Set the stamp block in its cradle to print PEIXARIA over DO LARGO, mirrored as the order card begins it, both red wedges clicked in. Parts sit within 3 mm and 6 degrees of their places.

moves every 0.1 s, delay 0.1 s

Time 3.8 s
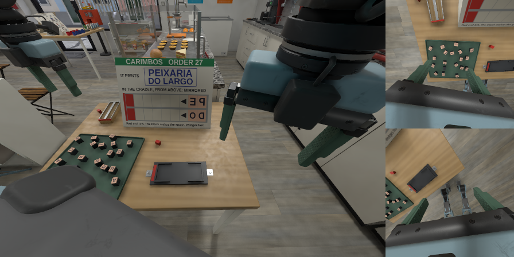C545 R531542285499600501591501459110e598505251 L400551348501600499598499478085e368498278

R555508484e541516467 L484531557501487500500
R551512485e537519467 L485536554501488500500
R549516486e534520466 L486539551501489500500e527509541
R549520486e531522464 L488542547501490500500e528513541
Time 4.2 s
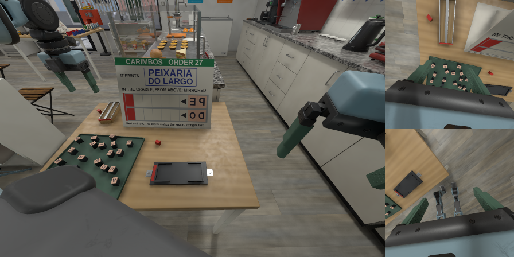C545 R551546279499600501591501459110e611511240 L394564369501600499600499494085e375501292

R549523486e528523462 L489543543501490500500
R542522488e522521466 L492546533501492500500
R532519491e516517472 L494547523501495500500
R520513494 L497543513
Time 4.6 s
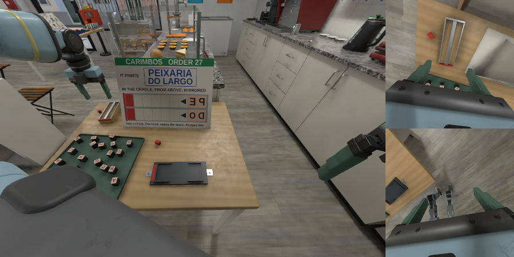C545 R571556273499600500591501459110e624522222 L389585385500600499600500508085e387512310

R510506497 L499536505501499500500
R504502499 L501522502
L500511500
L500504500
